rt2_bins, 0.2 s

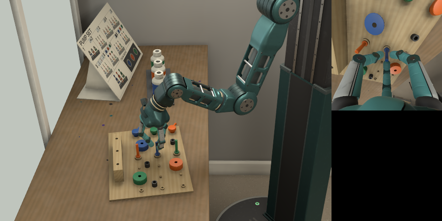R 486 -104 67, 0 0 -100, -82 58 0, 18, tips 0 -17 153, 15 9 153, -15 9 153. Base. Camera 1084 1072 1094, -40 -73 -56, -86 51 -5

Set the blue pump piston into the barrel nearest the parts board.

0 128 128 122 128 128 128 224 128 128 128 128 128 128 128 128 128 128 128 128
